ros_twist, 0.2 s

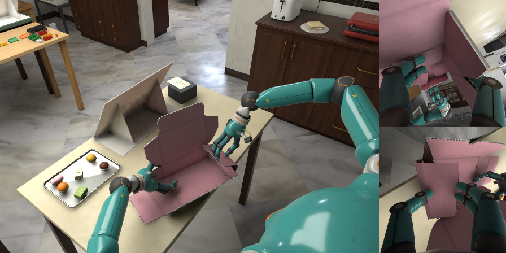R 539 -101 104, -2 45 -89, -4 89 45, 43, tips 0 -28 144, 12 34 146, -12 31 147. L 606 110 41, 26 -83 -49, 90 4 43, 67, tips 0 43 145, 12 -41 146, -12 -41 146. Base. Camera -60 413 897, 65 -40 -64, -51 -86 1

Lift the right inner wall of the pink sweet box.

right_twist: {linear: {x: 0.000, y: 0.016, z: 0.098}, angular: {x: 0.23, y: 0.01, z: 0.00}}
right_gripper: {position: 0.026}
right_thumb: {thumb_x: 0.000, thumb_y: 0.115, thumb_z: -0.016}
right_index: {index_x: 0.000, index_y: -0.097, index_z: -0.007}
right_middle: {middle_x: 0.000, middle_y: -0.097, middle_z: -0.009}
left_twist: {linear: {x: 0.000, y: 0.000, z: 0.000}, angular: {x: 0.00, y: 0.00, z: 0.00}}
left_gripper: {position: 0.084}
left_thumb: {thumb_x: 0.000, thumb_y: 0.000, thumb_z: 0.000}
left_index: {index_x: 0.000, index_y: 0.000, index_z: 0.000}
left_middle: {middle_x: 0.000, middle_y: 0.000, middle_z: 0.000}
cmd_vel: {linear: {x: 0.000, y: -0.001}, angular: {z: 0.00}}
